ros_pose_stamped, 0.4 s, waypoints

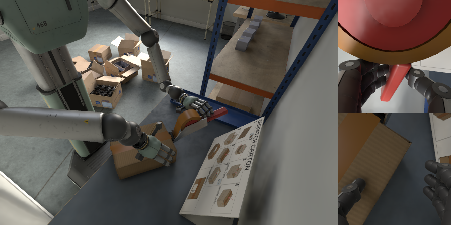R 623 -25 133, 18 42 -89, 98 2 20, 90, tips 0 -54 145, 23 53 147, 0 53 146, -23 53 147. L 694 260 157, 96 -27 3, 5 6 -100, 16, tips 0 19 145, 23 -11 145, 0 -14 145, -23 -18 146. Base. Camera 860 -330 776, -38 58 -72, 82 58 4
right_pose: {position: {x: 0.6230, y: -0.0255, z: 0.1334}, orientation: {x: -0.667, y: -0.708, z: -0.219, w: 0.082}}
right_gripper: {position: 0.0899}
right_thumb: {thumb_x: 0.0000, thumb_y: -0.0542, thumb_z: 0.1446}
right_index: {index_x: 0.0230, index_y: 0.0527, index_z: 0.1466}
right_middle: {middle_x: 0.0000, middle_y: 0.0534, middle_z: 0.1462}
right_ring: {ring_x: -0.0230, ring_y: 0.0530, ring_z: 0.1471}
left_pose: {position: {x: 0.6937, y: 0.2603, z: 0.1568}, orientation: {x: -0.402, y: 0.569, z: -0.557, w: 0.452}}
left_gripper: {position: 0.0162}
left_thumb: {thumb_x: 0.0000, thumb_y: 0.0195, thumb_z: 0.1449}
left_index: {index_x: 0.0230, index_y: -0.0111, index_z: 0.1454}
left_middle: {middle_x: 0.0000, middle_y: -0.0144, middle_z: 0.1454}
left_ring: {ring_x: -0.0230, ring_y: -0.0178, ring_z: 0.1456}
base: {forward: 0.0000, left: 0.0000, turn_left: 0.000}

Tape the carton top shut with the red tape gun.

right_pose: {position: {x: 0.6219, y: -0.0255, z: 0.1252}, orientation: {x: -0.665, y: -0.708, z: -0.226, w: 0.073}}
right_gripper: {position: 0.0918}
right_thumb: {thumb_x: 0.0000, thumb_y: -0.0564, thumb_z: 0.1458}
right_index: {index_x: 0.0230, index_y: 0.0533, index_z: 0.1472}
right_middle: {middle_x: 0.0000, middle_y: 0.0527, middle_z: 0.1459}
right_ring: {ring_x: -0.0230, ring_y: 0.0534, ring_z: 0.1470}
left_pose: {position: {x: 0.6921, y: 0.2559, z: 0.1504}, orientation: {x: -0.407, y: 0.568, z: -0.560, w: 0.444}}
left_gripper: {position: 0.0011}
left_thumb: {thumb_x: 0.0000, thumb_y: -0.0125, thumb_z: 0.1269}
left_index: {index_x: 0.0230, index_y: -0.0021, index_z: 0.1414}
left_middle: {middle_x: 0.0000, middle_y: 0.0011, middle_z: 0.1390}
left_ring: {ring_x: -0.0230, ring_y: 0.0001, ring_z: 0.1388}
